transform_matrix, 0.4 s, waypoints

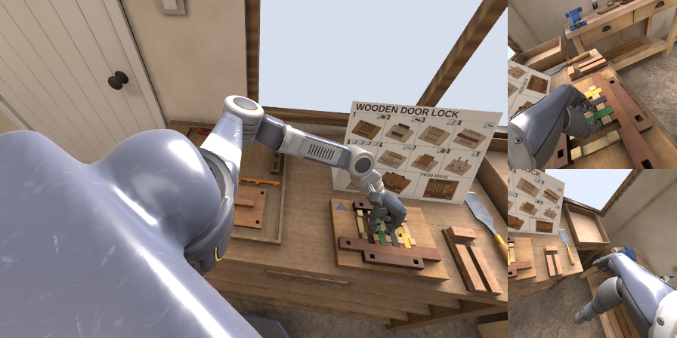R 530 -240 330, 0 0 -100, 100 0 0, 96, tips 15 -12 123, 21 106 124, 4 106 125, -13 107 122, -28 104 102. L 533 72 54, -19 -25 -95, -72 69 -4, 9, tips 15 -31 125, 15 -65 126, 7 -45 62, -10 -43 56, -22 -42 51. Base. Head 54 49. Camera 80 62 644, 38 53 -76, 81 -59 0
right matrix: 0.000 1.000 -0.001 0.530 1.000 0.000 0.000 -0.240 0.000 -0.001 -1.000 0.330; gripper: 0.096; thumb: 0.015 -0.012 0.123; index: 0.021 0.106 0.124; middle: 0.004 0.106 0.125; ring: -0.013 0.107 0.122; little: -0.028 0.104 0.102
left matrix: -0.668 -0.719 -0.191 0.533 -0.675 0.693 -0.253 0.072 0.315 -0.040 -0.948 0.054; gripper: 0.009; thumb: 0.015 -0.031 0.125; index: 0.015 -0.065 0.126; middle: 0.007 -0.045 0.062; ring: -0.010 -0.043 0.056; little: -0.022 -0.042 0.051
base: 0.000 0.000 0.000
head: 0.940 0.863

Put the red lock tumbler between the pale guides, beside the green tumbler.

right matrix: 0.000 1.000 -0.001 0.530 1.000 0.000 0.000 -0.239 0.000 -0.001 -1.000 0.330
left matrix: -0.668 -0.719 -0.191 0.533 -0.675 0.694 -0.253 0.073 0.314 -0.040 -0.948 0.064; thumb: 0.015 -0.030 0.125; middle: 0.007 -0.044 0.066; ring: -0.010 -0.041 0.059; little: -0.022 -0.040 0.054
head: 0.937 0.863
